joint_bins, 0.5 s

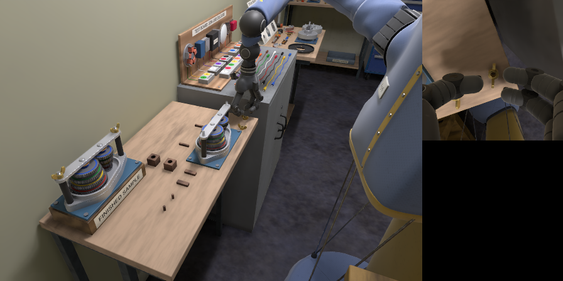R joints 121 60 -131 135 -70 2 -72, 529 -353 33, 0 0 -100, -62 -78 0, 24, tips 0 -24 159, 15 22 160, -15 23 160. Torso joints 644. Base. Camera 468 725 656, 15 -80 -58, -98 -19 0

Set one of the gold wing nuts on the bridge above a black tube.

120 128 130 126 129 122 127 40 128 128 128 128 128 128 128 128 128 128 128 128 128
